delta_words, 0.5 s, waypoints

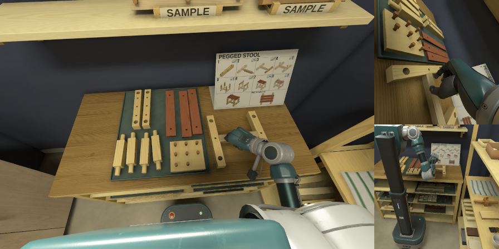R 199 629 283, 3 94 33, -80 -18 58, 13, tips 15 27 125, 15 66 126, 6 43 74, -10 40 66, -22 40 59. Base. Head -4 59. Camera 1584, 0 86 52, 100 0 0

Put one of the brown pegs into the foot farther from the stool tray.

R left 116 near 49 tipaway 1 ccw 33 close 1t500500500i500499500m500500500r500500500l500500499
